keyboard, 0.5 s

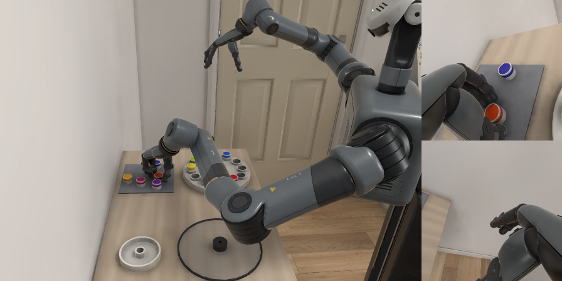R 57 348 1225, 0 100 0, -95 0 30, 96, tips 17 -13 122, 29 106 124, 6 107 125, -18 107 121. L -145 640 962, -1 100 0, 81 1 -59, 36, tips 17 -21 123, 26 -73 125, 6 -73 125, -13 -40 67. Base. Camera 666, 2 47 88, 100 -4 0

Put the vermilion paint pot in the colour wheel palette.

L> x20 thumb 1 -14 -2 index 0 9 -1 middle 0 9 -2 ring 0 0 -2
